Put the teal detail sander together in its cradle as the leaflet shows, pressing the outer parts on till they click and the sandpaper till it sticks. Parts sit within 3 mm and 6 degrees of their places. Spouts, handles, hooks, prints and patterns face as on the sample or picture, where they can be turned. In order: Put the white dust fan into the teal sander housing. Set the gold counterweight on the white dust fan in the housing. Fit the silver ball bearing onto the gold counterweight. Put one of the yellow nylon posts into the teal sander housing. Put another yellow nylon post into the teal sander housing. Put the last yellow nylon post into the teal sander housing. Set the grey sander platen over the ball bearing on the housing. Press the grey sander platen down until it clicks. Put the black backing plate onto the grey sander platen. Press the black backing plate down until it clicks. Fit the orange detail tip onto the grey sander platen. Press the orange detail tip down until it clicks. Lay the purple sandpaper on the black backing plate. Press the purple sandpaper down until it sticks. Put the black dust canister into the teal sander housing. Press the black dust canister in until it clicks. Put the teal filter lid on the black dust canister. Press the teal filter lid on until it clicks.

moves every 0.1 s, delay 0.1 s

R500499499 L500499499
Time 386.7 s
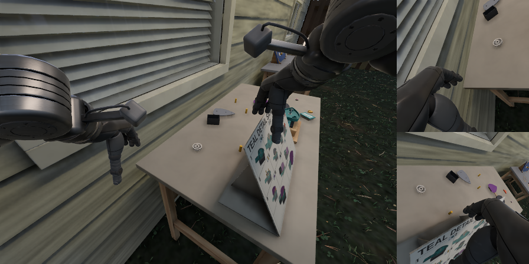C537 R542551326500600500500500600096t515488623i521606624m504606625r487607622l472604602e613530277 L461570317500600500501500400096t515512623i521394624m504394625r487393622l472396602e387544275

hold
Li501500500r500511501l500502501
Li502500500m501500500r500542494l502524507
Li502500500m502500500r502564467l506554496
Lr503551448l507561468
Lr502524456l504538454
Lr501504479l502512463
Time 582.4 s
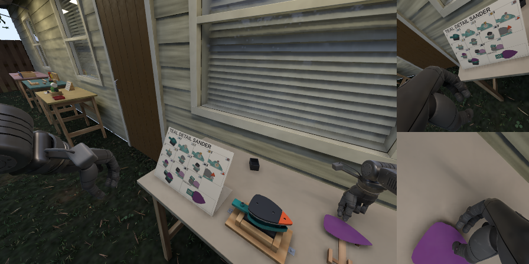C528 R647646347464583457552556564022t515528625i524565626m506565625r490540566l478539560e623572281 L447576319500600500483500401019t515470624i524437625m507436625r490459566l479461560e373549263

R499498499
hold
hold
R500505499
R501511499
R499513498
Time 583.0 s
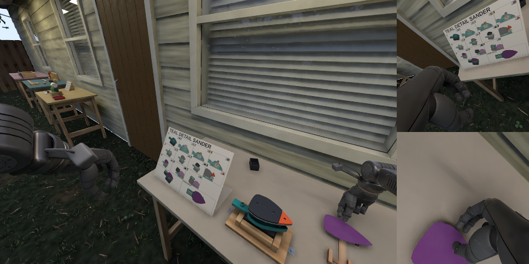C528 R647648347464583457552556564022t515528625i524565626m506565625r490540566l478539560e623572281 L447576319500600500483500401019t515470624i524437625m507436625r490459566l479461560e373549263

R497509497500500499500
R496504495e505497495
R494500492e508491492
R492499491e510493489
R493499491e509495488
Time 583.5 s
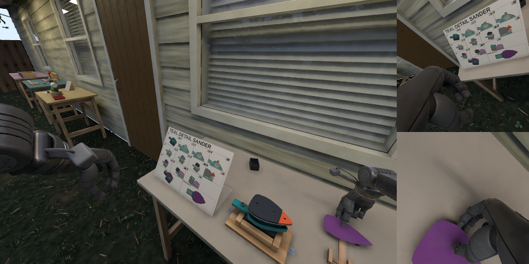C528 R645651344464583457553556564022t515528625i524565626m506565625r490540566l478539560e624572280 L447576319500600500483500401019t515470624i524437625m507436625r490459566l479461560e373549263

R495499494
hold
hold
hold
Rt500506500i500494500m500495500
R500498500
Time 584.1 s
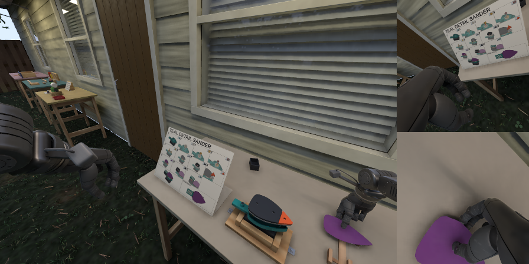C528 R643651343464583457553556564022t515528625i524565626m506565625r490540566l478539560e627571276 L447576319500600500483500401019t515470624i524437625m507436625r490459566l479461560e373549263

Rt500506500i500494500m500498500
R499497499t500505500i500493500m500500499
Rt500505500i500494500
R499497499t500506499i500493499
R499497499t501504498i500498498m500497499
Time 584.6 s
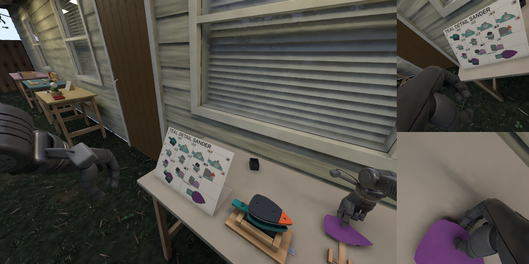C528 R643651343464583457553556564010t515535625i524556626m506564625r490540566l478539560e627570276 L447576319500600500483500401019t515470624i524437625m507436625r490459566l479461560e373549263

Rt501508497i499497498m500495499r500500498l501501498
R500497500t501511496i499497498m500494498r500500497
R500498500t501509497l501501497
Ri499495498r500500497
Rr500500497l501500498
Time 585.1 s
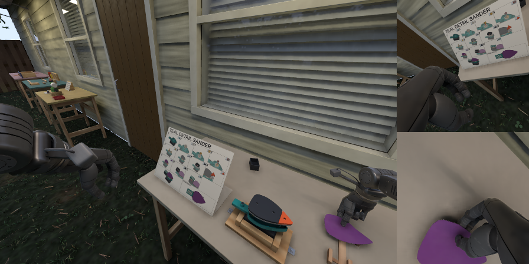C528 R643650343464583457553556564000t515541623i524554625m506558623r490540564l479540558e627570276 L447576319500600500483500401019t515470624i524437625m507436625r490459566l479461560e373549263

Rl500500498
Rm500499500r500500497l500500498
Rl500500498
Rr500501497l500501498
Ri499495498r500501497l500501498
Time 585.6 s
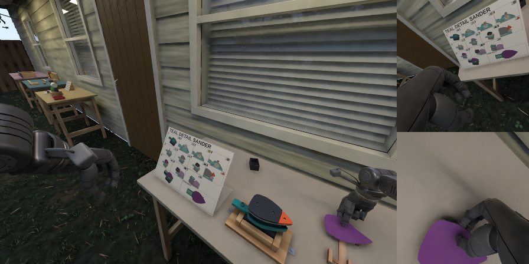C528 R643650343464583457553556564000t515541623i524554625m506558623r490540560l479540554e627570276 L447576319500600500483500401019t515470624i524437625m507436625r490459566l479461560e373549263

Rm500499499l500501498
Rr500501498l500501498
hold
R499497499i498495499m500499500r500501499
R497490497r499502499
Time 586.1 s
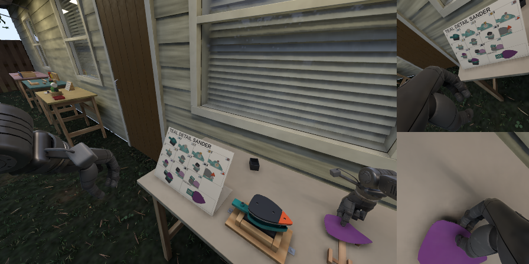C528 R643650343464583457553556564000t515541623i524554624m506557623r490542556l478542551e627570276 L447576319500600500483500401019t515470624i524437625m507436625r490459566l479461560e373549263

R496482494m500498500
R494476492
R493472491
R492471492m500498499
R493472492m500497499
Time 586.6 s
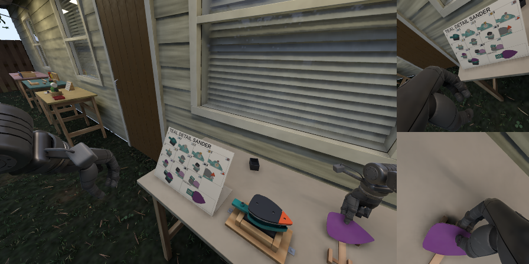C528 R641642340464583457553555564000t515541623i523553625m506557624r490543556l478542551e631566270 L447576319500600500483500401019t515470624i524437625m507436625r490459566l479461560e373549263

R494475493i500496499
R494478493
R496486496
Rt501507498
hold
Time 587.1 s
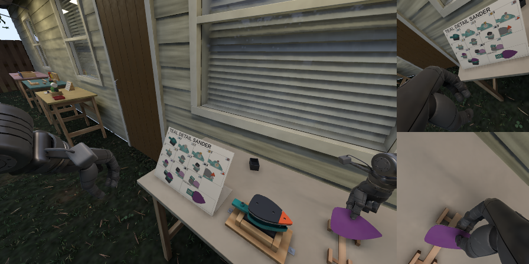C528 R639630337464583458553555564000t515541623i524552625m507556623r490543556l478542551e634562265 L447576319500600500483500401019t515470624i524437625m507436625r490459566l479461560e373549263

R499499500
Rm499497499
R496493499
R490485500
R481474500e502489497
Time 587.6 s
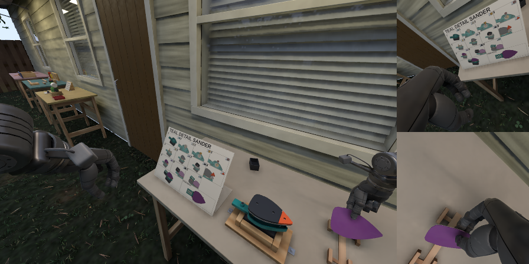C528 R638630337464583457553556564000t514541623i524552625m506556623r490543556l478542551e634562264 L447576319500600500483500401019t515470624i524437625m507436625r490459566l479461560e373549263

R472465500
R465461501
R461462501
R457466501m500497498
R454470501
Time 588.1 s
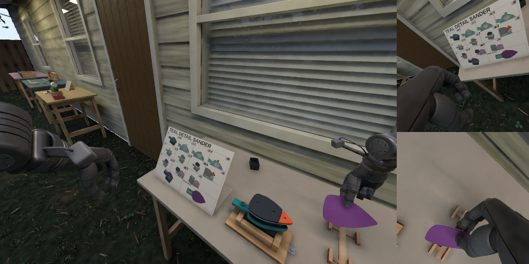C528 R624613337465583458553555564000t514541623i524552625m506556623r490543556l478542551e634556263 L447576319500600500483500401019t515470624i524437625m507436625r490459566l479461560e373549263

R450473501
R449477501499500501500e492487513
R447481501
R447485501
R446489501
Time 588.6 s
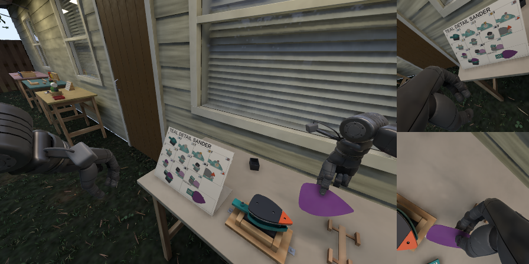C528 R599600338464583457553556564000t514541623i524552625m506555623r490543556l478542551e631551269 L447576319500600500483500401019t515470624i524437625m507436625r490459566l479461560e373549263

R447493501
R446497501e483492523
R446501501e480491525
R456507501500499500500e483493520
R469513500e488500515
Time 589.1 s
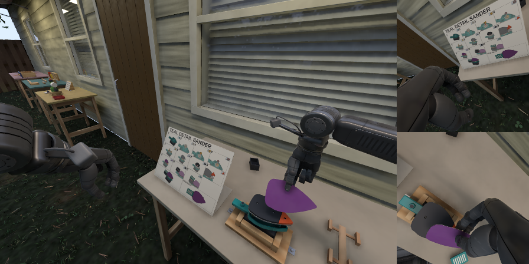C528 R571598339464583457553556564000t514541623i524552625m506555623r490543556l478542551e623547280 L447576319500600500483500401019t515470624i524437625m507436625r490459566l479461560e373549263

R484512499
R494506499
hold
hold
hold
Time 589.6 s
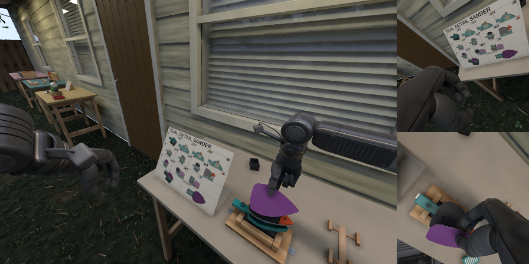C528 R562603339465583457552556564000t514541623i524552625m506555623r490543556l478542551e619547284 L447576319500600500483500401019t515470624i524437625m507436625r490459566l479461560e373549263

hold
hold
R501499499
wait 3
R503505503
R506512506
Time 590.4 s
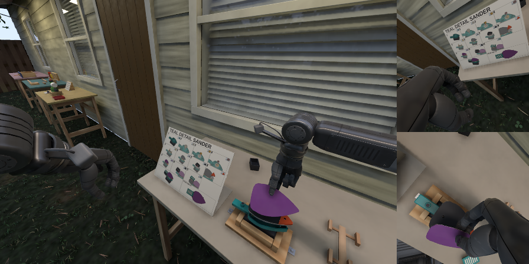C528 R563603339465583457552556564000t514541623i524552625m506555623r490543556l478542551e620547284 L447576319500600500483500401019t515470624i524437625m507436625r490459566l479461560e373549263

R507516507
R507515507
R506514507
R506514506
R506513506
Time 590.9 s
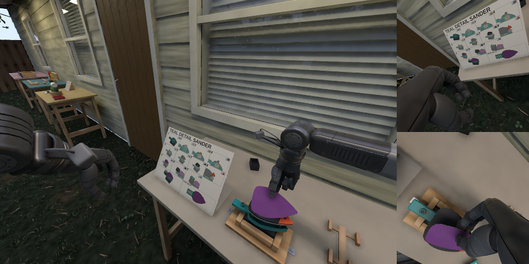C528 R566610343464583456552556564000t514541623i524552625m506555623r490543556l478542551e619551285 L447576319500600500483500401019t515470624i524437625m507436625r490459566l479461560e373549263

R505511505
R504509504
R504508503
R504507503
R503507504
